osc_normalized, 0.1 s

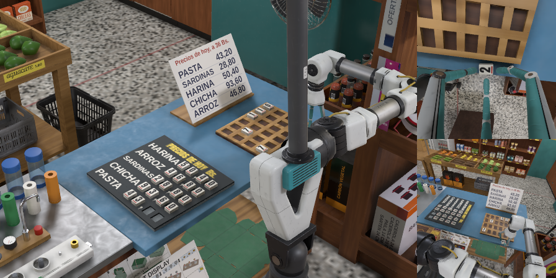R 364 -524 36, 0 0 -100, -34 -94 0, 39, tips 0 -34 199, 29 17 199, -9 5 199. Base. Camera -830 1106 1383, 60 -56 -57, -67 -74 1

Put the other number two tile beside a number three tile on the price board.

[0.000, 0.002, -0.026, 0.000, 0.001, -0.005, 0.56, 0.000, 0.000, 0.000, 0.000, 0.000, 0.000, 0.000, 0.000, 0.000, 0.000, 0.000, 0.000]
